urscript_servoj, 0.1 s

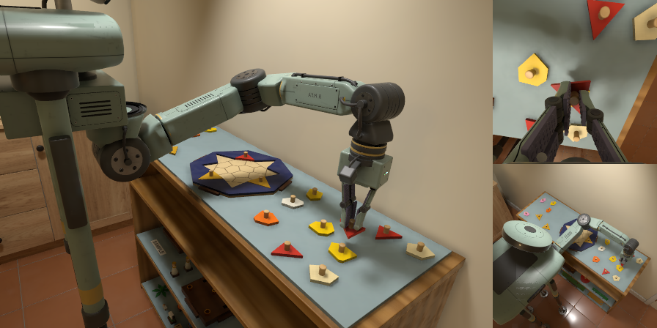R joints 0 110 84 89 -110 -95 -106, 588 -397 85, 0 -1 -100, 25 -97 1, 11. Torso joints 598. Base. Camera 71 -745 457, 52 75 -41, 84 -55 5
servoj([0.0065, 1.9239, 1.4740, 1.5540, -1.9200, -1.6604, -1.8439])
rq_move(232)
set_torso([0.598])
set_base([0.000, 0.000, 0.0000])

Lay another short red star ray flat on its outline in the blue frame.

servoj([-0.1758, 1.9134, 1.4224, 1.6934, -1.9347, -1.6695, -1.7842])
rq_move(255)
set_torso([0.600])
set_base([0.000, 0.000, -0.0001])
